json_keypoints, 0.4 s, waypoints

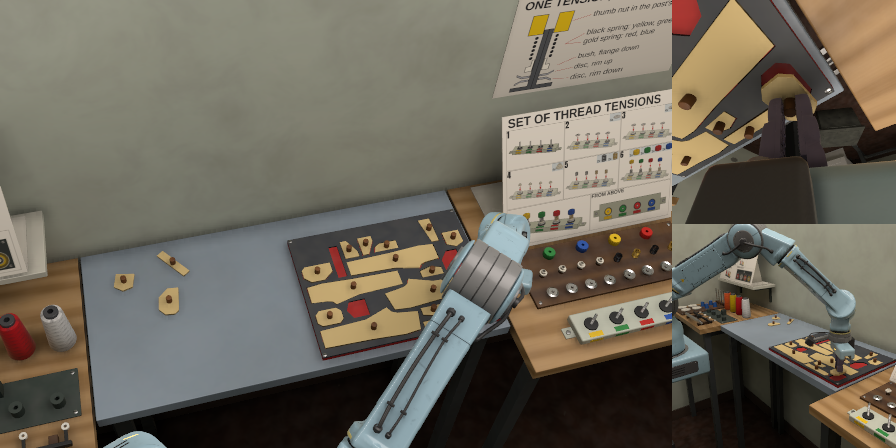R 463 -461 49, 0 -1 -100, -49 -87 1, 10. Base. Camera -263 146 1343, 59 -22 -78, -29 -95 5
{"arm": {"points": [463.1, -460.2, 168.8, 470.4, -448.2, 48.7, 455.5, -474.6, 49.0]}, "base": [0.0, 0.0, 0.000]}

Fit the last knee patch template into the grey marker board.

{"arm": {"points": [464.9, -457.9, 154.7, 469.9, -450.2, 34.6, 459.7, -467.9, 34.8]}, "base": [0.0, -0.1, 0.000]}
